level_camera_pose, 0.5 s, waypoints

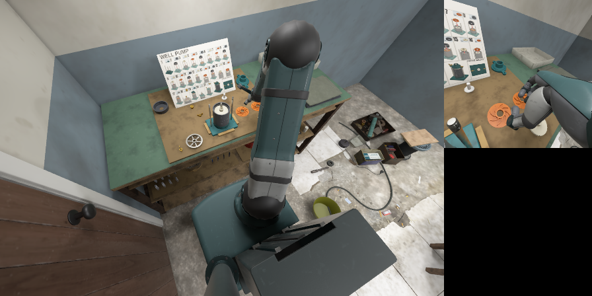R 143 651 684, -34 91 25, 58 -1 81, 12, tips 16 28 107, 18 65 105, 6 44 71. Base. Head -24 60. Camera 797, 0 86 50, 100 0 0
R536663421466591525558499581012t500500500i500500500m500500500 B500500500 E500500

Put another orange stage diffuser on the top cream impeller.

R556688442466586538574500568027t500490500i498511503m500500503
